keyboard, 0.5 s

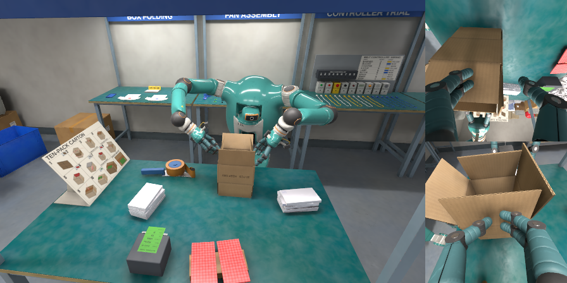R 15 538 946, 77 63 -11, -15 1 -99, 12, tips 0 -15 146, 12 14 146, -12 14 147. L 198 530 858, -51 86 9, -15 1 -99, 79, tips 0 48 145, 12 -47 147, -12 -48 146. Base. Camera 765, -1 46 89, 100 1 0

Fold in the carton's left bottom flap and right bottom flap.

R> d42 f3 s5 l3 z2 index 0 1 1 L> a38 f10 w4 k2 l10
